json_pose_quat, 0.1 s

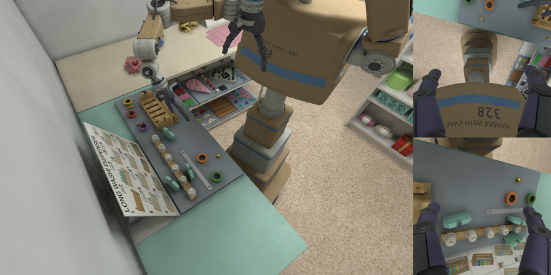R 391 -273 963, -12 43 -89, 20 89 41, 126, tips 0 -74 146, 0 74 147. L 279 -53 1280, 0 0 -100, 0 -100 0, 126, tips 0 75 146, 0 -74 147. Base. Camera 830 251 1675, -47 -39 -80, -64 77 0
{"right": {"position": [0.391, -0.273, 0.963], "rotation": [0.078, -0.084, -0.969, -0.217], "gripper": 0.126, "thumb": [0.000, -0.074, 0.146], "index": [0.000, 0.074, 0.147]}, "left": {"position": [0.279, -0.053, 1.280], "rotation": [0.001, -1.000, 0.000, 0.000], "gripper": 0.126, "thumb": [0.000, 0.075, 0.146], "index": [0.000, -0.074, 0.147]}, "base": [0.000, 0.000, 0.000]}

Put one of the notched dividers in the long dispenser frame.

{"right": {"position": [0.412, -0.280, 0.976], "rotation": [0.058, -0.065, -0.987, -0.133]}, "left": {"position": [0.279, -0.053, 1.279]}}
